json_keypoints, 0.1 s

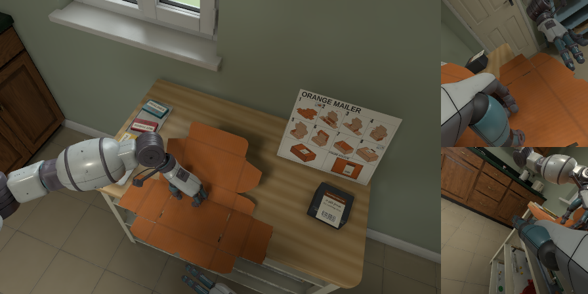R 367 -148 750, 7 23 -97, 30 92 24, 35, tips 73 128 91, 38 177 120, 6 190 126. L 617 50 861, 1 0 -100, -3 100 0, 37, tips 21 -29 154, 29 -87 154, 6 -87 155. Base. Camera 224 -156 1823, 55 15 -82, 34 -94 6
{"right": {"points": [359.3, -176.0, 866.8, 358.8, -173.3, 743.7, 375.5, -122.5, 757.1], "thumb": [72.7, 127.8, 91.4], "index": [37.9, 177.1, 119.6], "middle": [6.3, 189.5, 125.8]}, "left": {"points": [615.9, 49.8, 981.0, 616.2, 78.5, 861.0, 618.0, 21.4, 861.0], "thumb": [21.5, -29.1, 153.5], "index": [29.5, -86.7, 154.2], "middle": [5.9, -86.7, 154.5]}, "base": [0.0, 0.0, 0.000]}

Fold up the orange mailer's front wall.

{"right": {"points": [364.5, -168.1, 867.7, 364.2, -166.8, 744.6, 382.7, -117.0, 757.3], "index": [37.5, 176.8, 119.9], "middle": [6.3, 189.1, 126.2]}, "left": {"points": [611.4, 49.4, 965.2, 611.9, 78.2, 845.2, 613.2, 20.8, 845.2], "thumb": [21.4, -28.6, 153.1], "index": [29.4, -86.9, 154.3], "middle": [5.8, -86.8, 154.8]}, "base": [0.0, -0.1, 0.000]}
